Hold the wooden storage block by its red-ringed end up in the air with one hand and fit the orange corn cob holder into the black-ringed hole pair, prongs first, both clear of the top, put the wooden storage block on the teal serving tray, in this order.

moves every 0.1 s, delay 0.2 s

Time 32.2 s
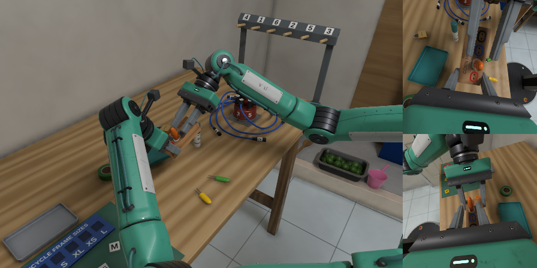C535 R485615417448564443427501568030e596623436 L481629415544576547573500432049e488622309

R498504496
hold
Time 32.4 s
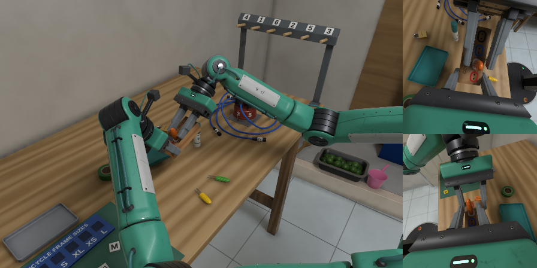C535 R483618415448564443427501568030e594623434 L481629415544576547573500432049e488622309

R501499500
R501498500500500500470
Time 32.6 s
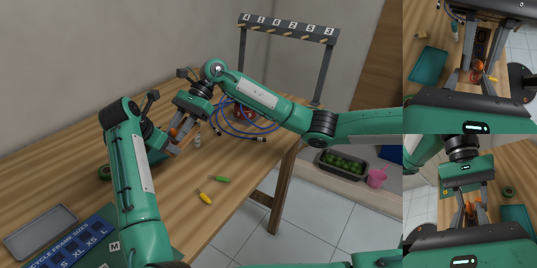C535 R482619414449564443427501568030e594624434 L481629415544576547573500432049e488622309

hold
R502499499
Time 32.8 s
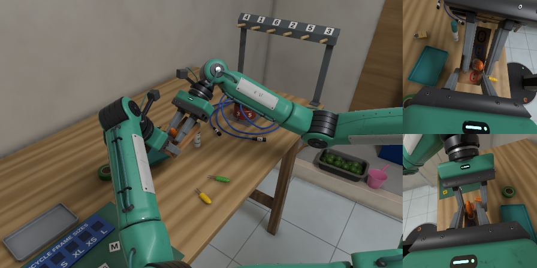C535 R482618414448564443427501568028e594623434 L481629415544576547573500432049e488622309

hold
hold
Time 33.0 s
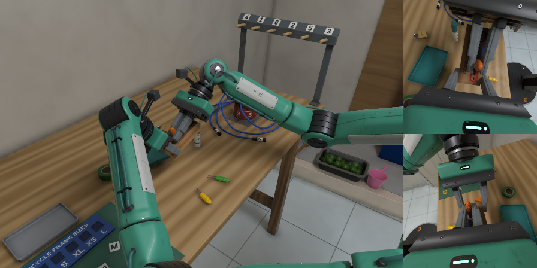C535 R482618414449564443427501568012e594623434 L481629415544576547573500431049e488622309

hold
R501495499 L501498500
R499491497
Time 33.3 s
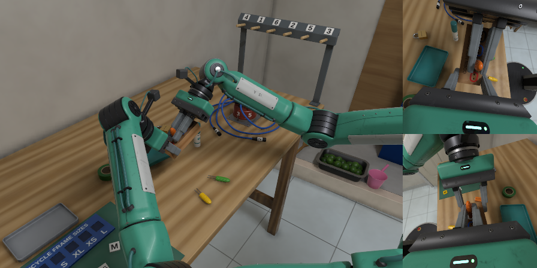C535 R482618414449564443427501568012e594623434 L481629415544576547573500431049e488622309

R498487496
R498486495
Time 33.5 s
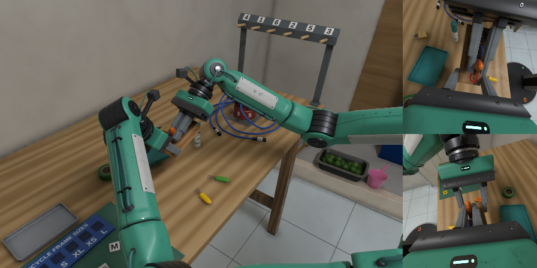C535 R482616413449565443427501568012e593622434 L481629415544576547573500431049e488622309

R497485496
R498485496
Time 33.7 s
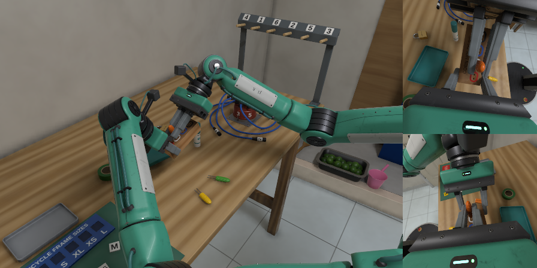C535 R481614413449565444427501568012e592621433 L481629415544576547573500431049e488622309

R500488499
R503489502
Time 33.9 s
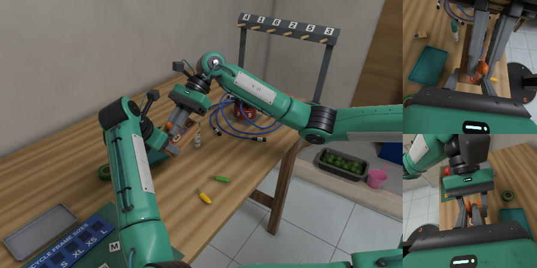C535 R480611412449565443427501568012e591618433 L481629415544576547573500432049e488622309

R509488509
R515487514
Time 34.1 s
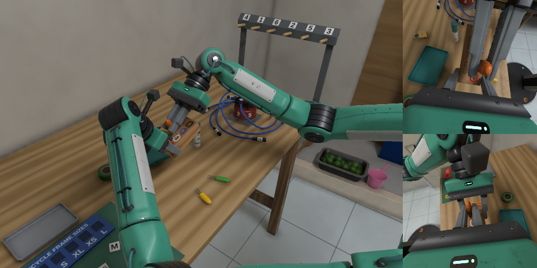C535 R480609412449564443427501568012e591617434 L481629415544576547573500432049e488622309

R519488517
R518491517e507500508
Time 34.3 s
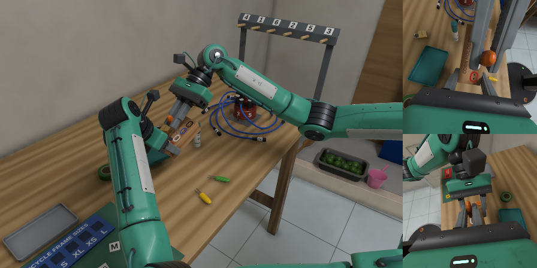C535 R483607415448564444427501568012e592617436 L481629415544576547573500432049e488622309

R513495513
R508500507
